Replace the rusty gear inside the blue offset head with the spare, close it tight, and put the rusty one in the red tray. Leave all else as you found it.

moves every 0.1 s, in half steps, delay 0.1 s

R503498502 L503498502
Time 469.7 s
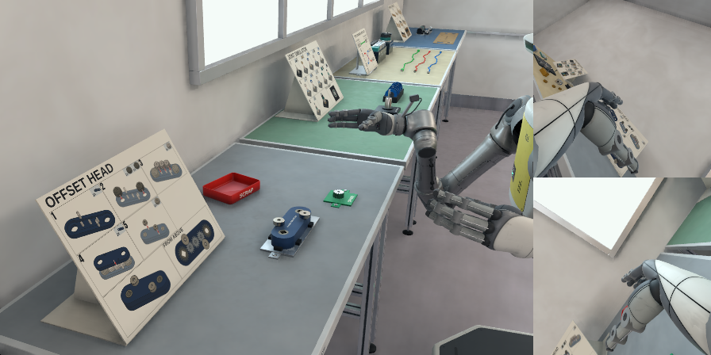C523 R559614622420494440440504580103t509490633i525612635m507613635r489613631e645693661 L582599458434489574569529566104t509510633i525388635m506387635r489387631e680683455

R503494502 L503494502
R502486501e500486500 L503484502e497488501
R502474501e503474499 L502472501e499474502
R503462502e503462499 L503460502e499462502
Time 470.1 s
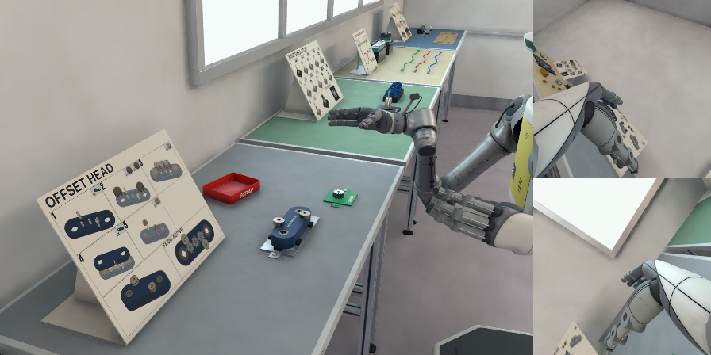C523 R559612622420494440440504580103t509490633i525612635m507613635r489613631e645691661 L582597459434489574569529566104t509510633i525388635m506387635r489387631e680682455

R503452502e497456498 L503452502e499456497
R503444502e489452498 L503446502e497450493
R502448501e491454499 L502448501e497452493
R502454501e497456498 L502452501e498456496
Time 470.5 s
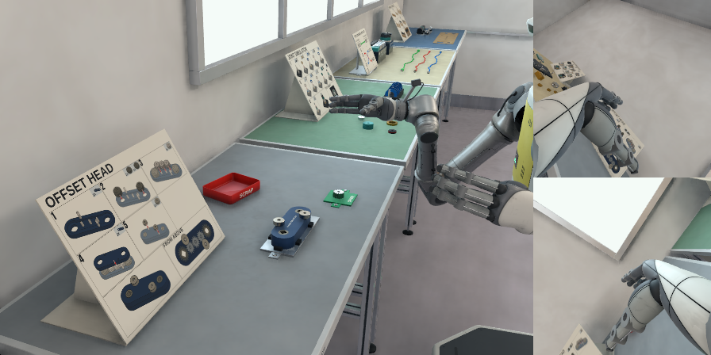C523 R559601623420494440440504580103t509490633i525612635m507613635r489613631e644682661 L582587459434489574569529566104t509510633i525388635m506387635r489387631e680672454

R503458502e500458500 L503456502e500458500
R503458502e500460500 L503456502e499460502
R503456502e498460499 L503456502e497460501
R502460501e501460498 L502460501e499462502
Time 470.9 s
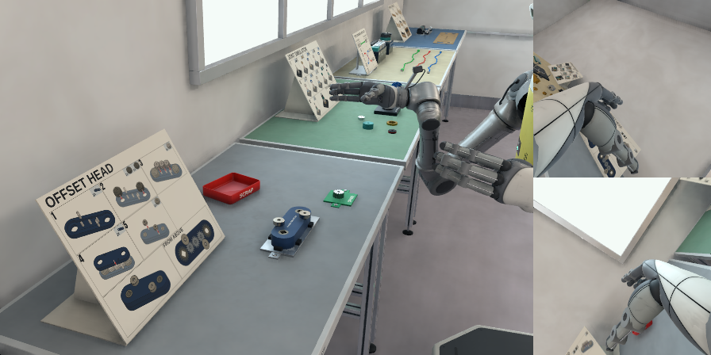C523 R559592623420494440440504580103t509490633i525612635m507613635r489613631e644673661 L582577459434489574569529566104t509510633i525388635m506387635r489387631e680663454

R502458501e501460498 L502458501e499460502
R503456502e500458500 L503456502e497460501
R503456502e500458500 L503456502e499458502
R503460502e503460499 L503458502e499460502
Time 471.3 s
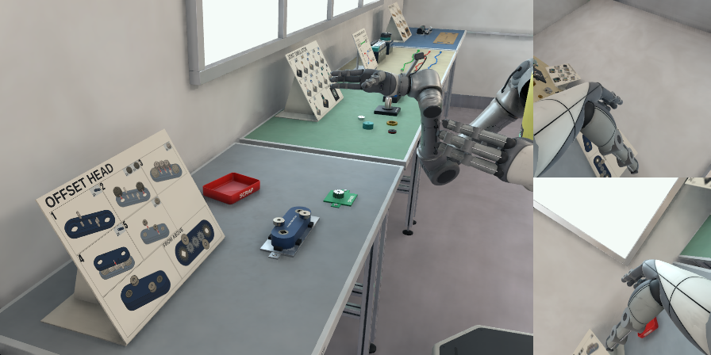C523 R559582623420494440440504580103t509490633i525612635m507613635r489613631e644661661 L582567458434489574569529566104t509510633i525388635m506387635r489387631e680651454

R503458502e501460498 L503458502e499460502
R503462502e504462500 L503462502e500464504
R502472501e511468502 L503472502e499472509
R502486501 L503484502e499486506
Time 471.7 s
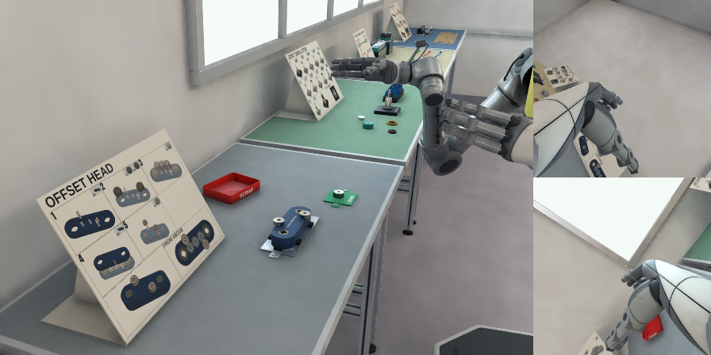C523 R559574623420494440440504580103t509490633i525612635m507613635r489613631e644655661 L582560458434489574569529566104t509510633i525388635m506387635r489387631e680645455

R503496502
L502498501
hold
hold
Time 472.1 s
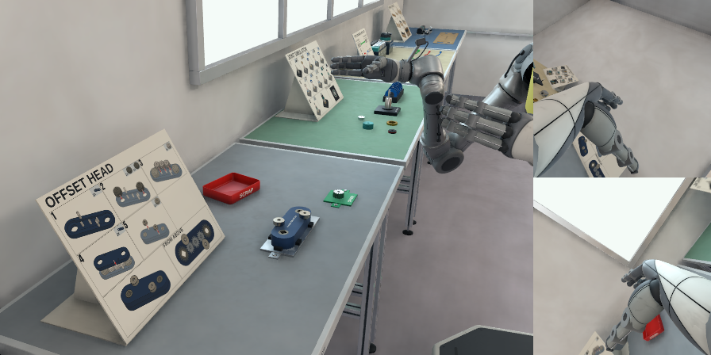C523 R559574622420494440440504580103t509490633i525612635m507613635r489613631e645653661 L582559458434489574569529566104t509510633i525388635m506387635r489387631e680643456

hold
B500503500
B500509499
B501518499
B501526498
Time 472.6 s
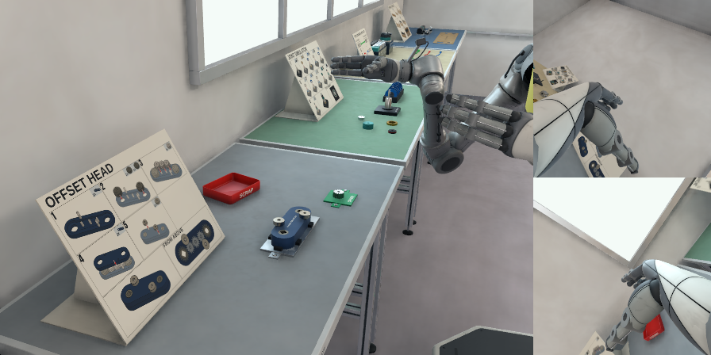C523 R558574621420494440440504580103t509490633i525612635m507613635r489613631e644653657 L581559457434489574569529566104t509510633i525388635m506387635r489387631e679643452

B502534497
B502541497
B502547497
B502553496
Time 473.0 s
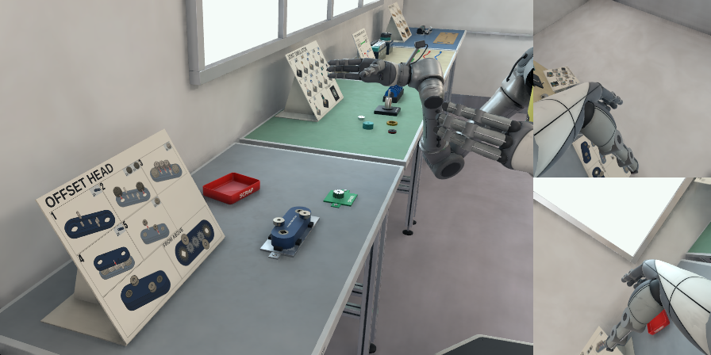C523 R553574606420494441441504580103t509490633i525612635m507613635r489613631e640653641 L575559442435489575570529565104t509510633i525388635m506387635r489387631e672643435

B503558496
B503560496
B503563496
B503564495
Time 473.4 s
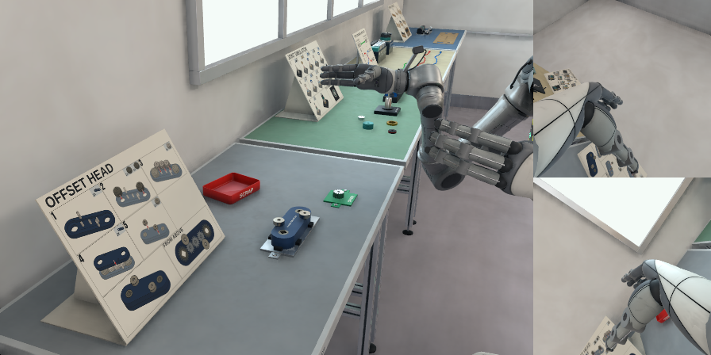C523 R546574584419494442442504581103t509490633i525612635m507613635r489613631e632653617 L566559419436489576571529565104t509510633i525388635m506387635r489387631e662643411

B503564495
B503563496
B503561496
B503557496
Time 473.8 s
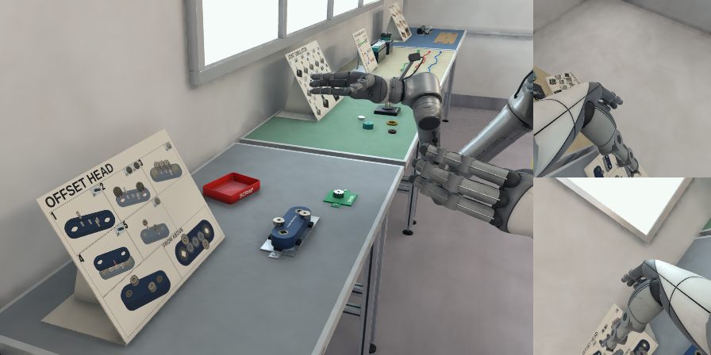C523 R538574562418494443443504582103t509490633i525612635m507613635r489613631e626653598 L556559397437489577572529564104t509510633i525388635m506387635r489387631e654643391

B502552496
B502546496
B502541497
B502534498
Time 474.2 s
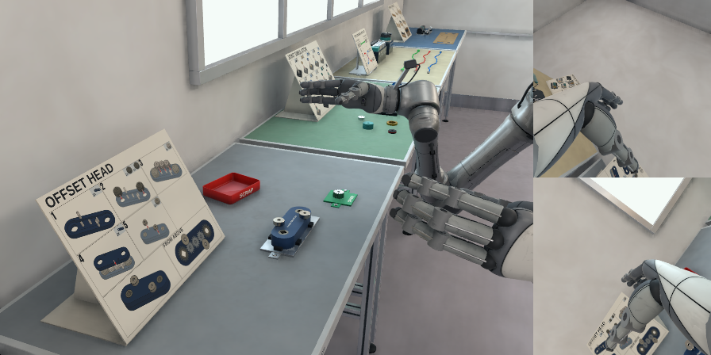C523 R531574542417494444444504583103t509490633i525612635m507613635r489613631e620653577 L547559377438489577572529563104t509510633i525388635m506387635r489387631e645643370

B501525498
B501517499
B500509500
hold
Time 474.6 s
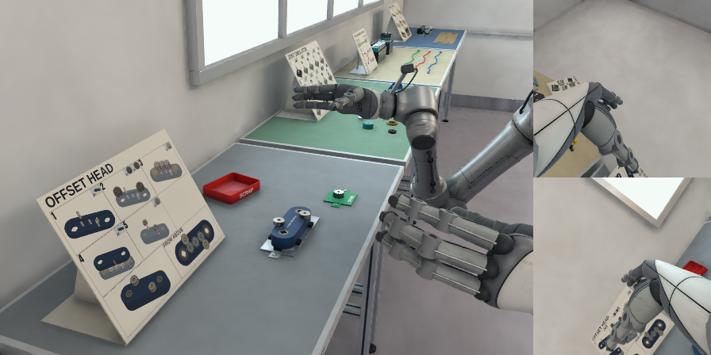C523 R527574531417494444444504583103t509490633i525612635m507613635r489613631e616653566 L542560366438489578573529562104t509510633i525388635m506387635r489387631e640643359

hold
hold
hold
hold
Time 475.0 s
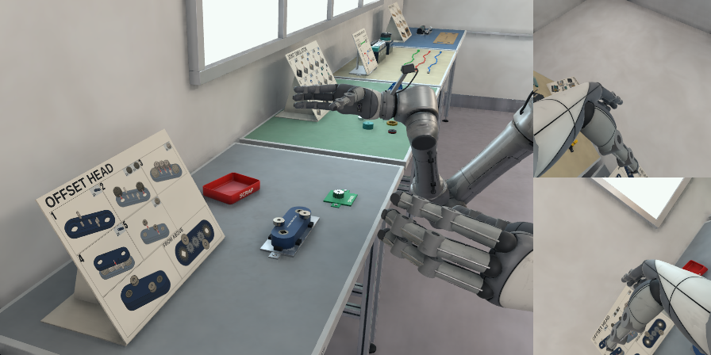C523 R527574531417494444444504583103t509490633i525612635m507613635r489613631e615653565 L542559366438489578573529562104t509510633i525388635m506387635r489387631e640643358

hold
hold
hold
Ri499500500m500498500
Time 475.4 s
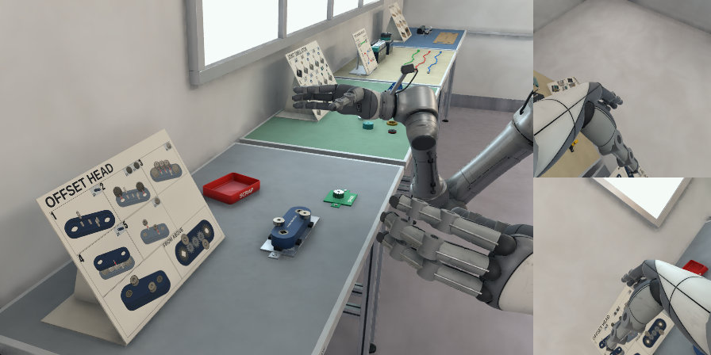C523 R527574531417494444444504583103t509490633i525612635m507613635r489613631e615653565 L542559366438489578573529562104t509510633i525388635m506387635r489387631e640643358

Ri497500500m499479498r499489501
Ri494500500m498453484r499455493
Ri493500500m500441458r500437468
Rm501458454r501446443
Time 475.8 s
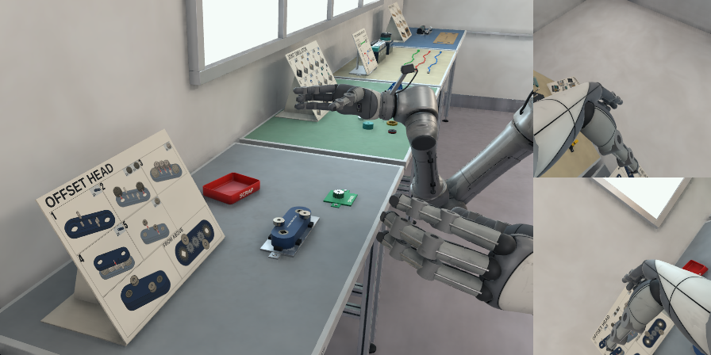C523 R527574531417494444444504583094t509490633i522612635m505589632r488597632e615653565 L542559366438489578573529562104t509510633i525388635m506387635r489387631e640643358

Ri497500500m502482466r502475449
Rr501495472
Rm500499493r500500492
Rt500502501i500497501m500500495r500500498
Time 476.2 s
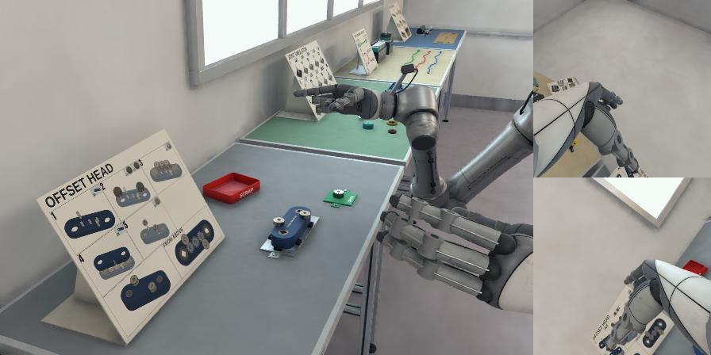C523 R527574531417494444444504583073t509490633i516612634m507547585r489543574e615653565 L542559366438489578573529562104t509510633i525388635m506387635r489387631e640643358

R502512508508500491500t501506501i500493501e496486533
R503534518519498476500t501509501i500490501e494472564
R501552529529496464500t502510500i500490500e491466572
R499562532535496458500t501507500i500490500e489460568
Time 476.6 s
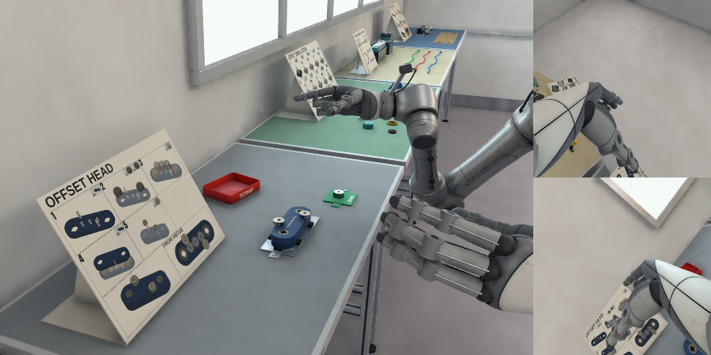C523 R527580534418509444444503583062t510496634i516603636m507547580r489543572e615648576 L542559366438489578573529562104t509510633i525388635m506387635r489387631e640643358

R499564532537498455500i500490500e486454562
R500566531538498453500t501502499i500489500e481450554
R498566529538496453500t501505500i500490500e480442560
R497566531538496453500t502509500i500496500e478440555
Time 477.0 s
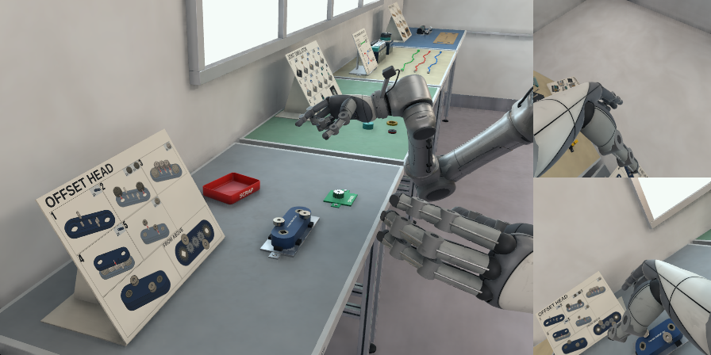C523 R527594540427545449443500582051t511502634i516591636m507547580r489543572e613641585 L542559366438489578573529562104t509510633i525388635m506387635r489387631e640643358

R496566533539498451500t502510500i500497500e475446537
R496564530538498453500t502510500e470452522
R494560529538496453500t500504500i501491499r500500499
R494554529536496452500t501519498i502476496m500500497r500500497
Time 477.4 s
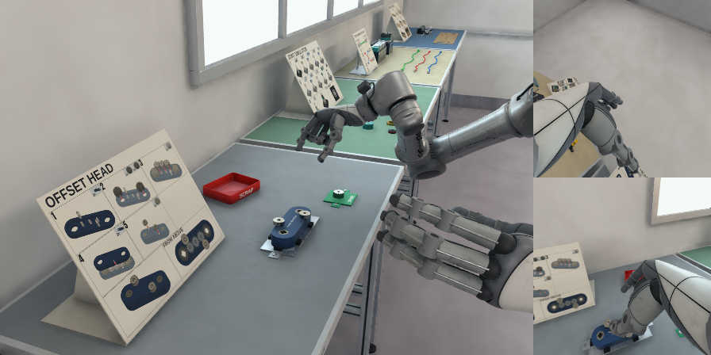C523 R526611547450580466440497580037t512513634i516586636m507547580r489543572e609630594 L542559366438489578573529562104t509510633i525388635m506387635r489387631e640643358

R495552532534498455500t500499500i500501500m500499500r501500500e469436521
R495554539534498460500t499499500i499506501m500500501r500500501e478422540
R495548546529498464500i499515502e483422539
R495536546524498468500e484430530
